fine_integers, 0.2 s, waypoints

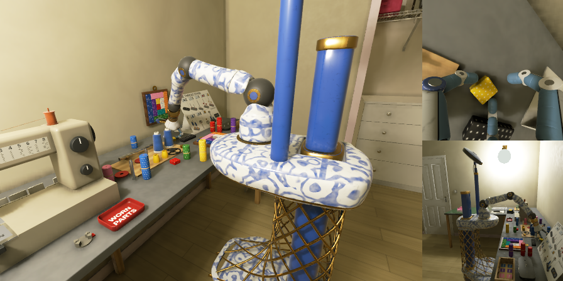R 709 -206 23, 41 -22 -89, -2 -97 23, 57, tips 0 -36 138, 31 18 138, -32 18 138. Base. Camera -179 728 437, 50 -80 -34, -86 -51 -4
70895,-20601,2280,28455,444,6102,5687,0,-3626,13800,3128,1840,13758,-3182,1840,13801,0,0,0

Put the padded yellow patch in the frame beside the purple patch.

70981,-20662,2062,28447,440,6140,5668,0,-3647,13808,3120,1841,13766,-3172,1841,13808,-7,0,-1
